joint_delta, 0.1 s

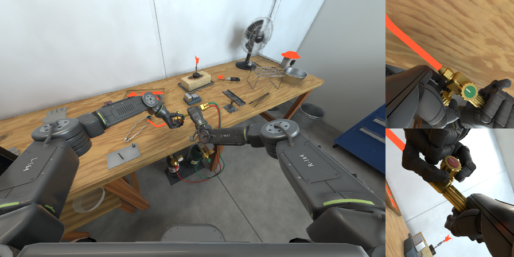R joints 74 14 -119 69 -52 -57 122, 686 13 881, 91 15 -40, 28 48 83, 0, tips 17 53 92, 17 36 54, 3 33 53, -8 30 49, -18 29 47. L joints 75 32 -88 68 122 -59 120, 594 42 887, 7 -98 -17, 16 -15 97, 3, tips 15 -27 92, 15 -48 92, 5 -38 49, -9 -36 47, -18 -35 43. Torso joints 689. Base. Head 0 49. Camera 134 0 1356, 66 0 -75, 0 -100 0

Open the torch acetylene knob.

R498498501500506495490500t502510493i500501498m500501497r499504498l501502497 L463514535506532527461497t502480485i505517487m500500504r500500500l500500500 B500500500
